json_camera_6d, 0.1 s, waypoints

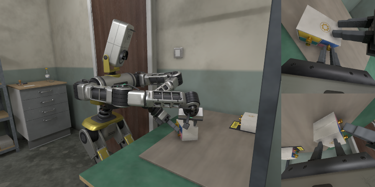R 254 153 851, 20 60 78, -96 -2 27, 36. L 187 185 865, 74 67 -5, 3 -11 -99, 13. Base. Camera 434, -3 -98 -21
{"right": {"position": [0.254, 0.153, 0.851], "rotation": [-0.173, 0.803, -0.570, -0.964, -0.019, 0.265], "gripper": 0.036}, "left": {"position": [0.187, 0.185, 0.865], "rotation": [0.672, -0.734, 0.100, 0.032, -0.106, -0.994], "gripper": 0.013}, "base": [0.000, 0.000, 0.000]}

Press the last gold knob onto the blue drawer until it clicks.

{"right": {"position": [0.255, 0.168, 0.855], "rotation": [-0.184, 0.790, -0.584, -0.963, -0.025, 0.269], "gripper": 0.036}, "left": {"position": [0.190, 0.186, 0.864], "rotation": [0.676, -0.731, 0.090, 0.032, -0.093, -0.995], "gripper": 0.000}, "base": [0.000, 0.000, 0.001]}
